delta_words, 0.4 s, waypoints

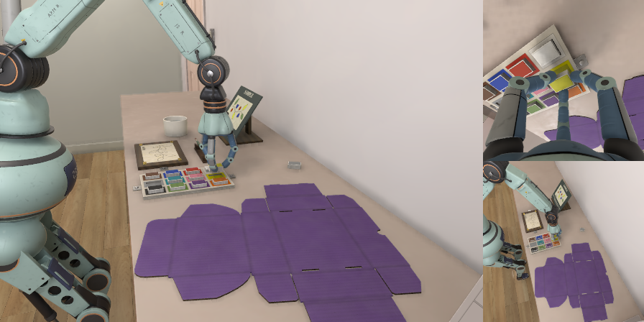R -69 373 972, 1 100 0, 73 0 -68, 27, tips 0 -22 147, 18 10 146, -19 11 147. Base. Camera 418, 0 35 94, 100 0 0

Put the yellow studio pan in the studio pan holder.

R down 6 tipaway 0 close 15t500505499i496498499m505495498 B500500500
